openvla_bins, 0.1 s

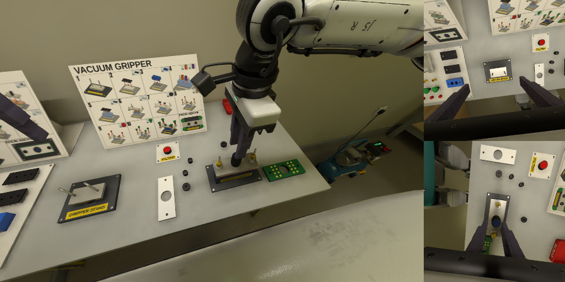R 67 16 368, 1 63 78, -24 -75 61, 34. L -401 0 261, 0 63 78, 97 -19 15, 128. Base. Head -14 51. Camera 1287, 0 -63 -78

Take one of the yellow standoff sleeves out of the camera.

120 132 132 128 128 128 68 128 128 128 128 128 128 255 128 128 128 128 128
